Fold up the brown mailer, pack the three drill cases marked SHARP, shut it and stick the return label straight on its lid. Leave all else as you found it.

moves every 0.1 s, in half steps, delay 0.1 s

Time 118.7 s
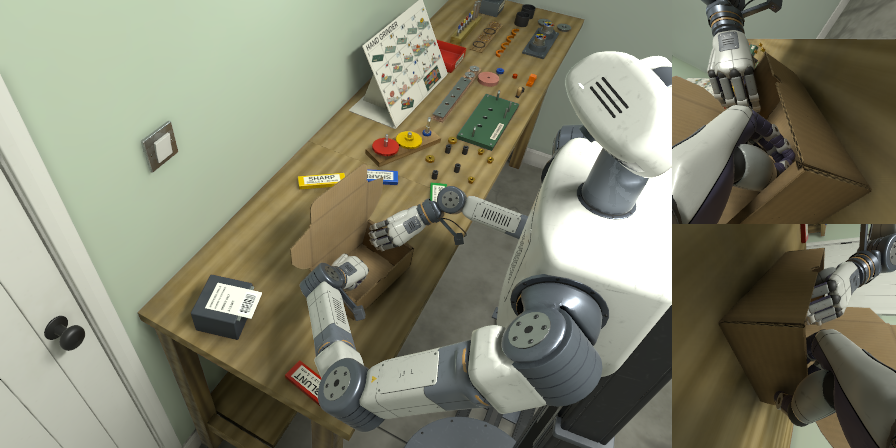C547 R535773495443570543437495423015t510534622i522566625m505563623r488561621l472562609e645733456 L514779460496595531431519431000t513456622i520448623m504445624r488444621l472442609e511714355

Lt503498500
Lt503499500
Lt503501501i501499501
Lt503502501i501498501m500499500
Lt503503501
Lt502504501i500497501
R503510503
R503506503 Lt503502501i500499501m500501500
R502502504 Lt503499500i500500501
R502500504t507529487 Lt503497499i500501500m500502499
R503498503
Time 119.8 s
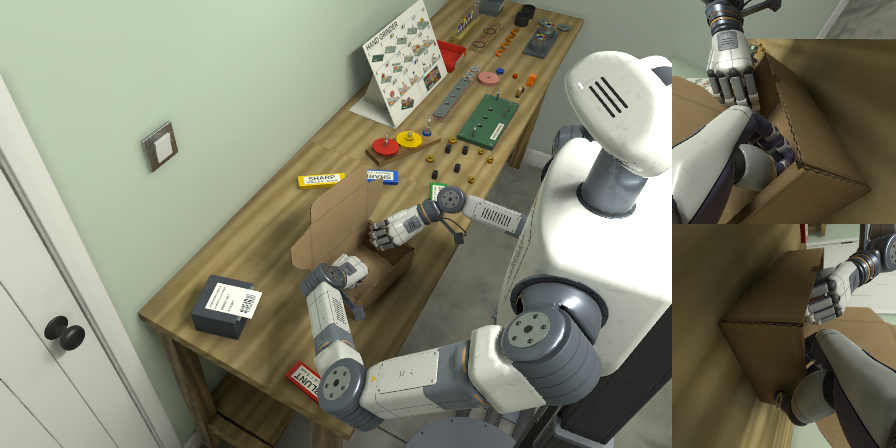C547 R535773495443571542437496423015t511534622i522566625m505563623r488561621l472562609e646733456 L514779460496595531431519431000t513456622i520448623m504445625r488444621l472442609e511714355

Lt503497500i500501501
R500500503t506530487i497476492m500491498r500498500l500498500
Lt503496499i500502500
Lt503497499i500501500
Rt506532485i501477492m500491497r500497500l500498500 Lt503499500i500499500
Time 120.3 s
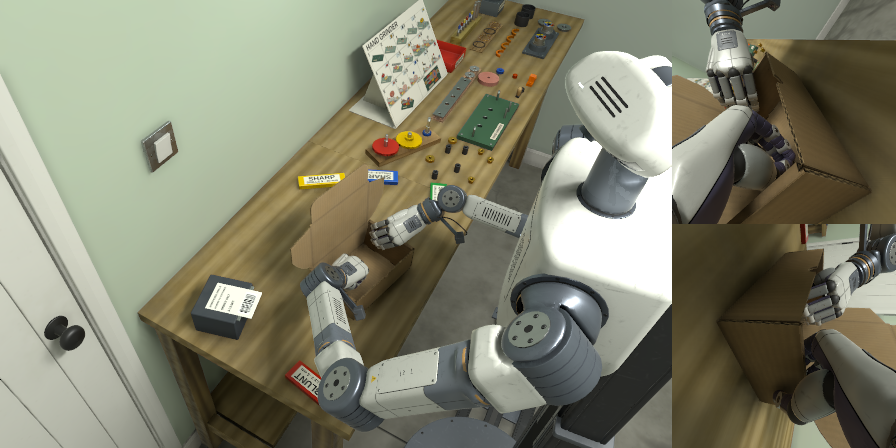C547 R535772495444571542437496423013t511534623i519563625m505561624r488559621l472561609e646733456 L515779460496595531431519431000t512456622i520449624m504445624r488444621l472442609e511714355

Lt503501501i500499501m500499500
Rt505533484m500492497l500498500
Rr500496498
hold
Rt503532485i497485494m500493498r500496498l500498500
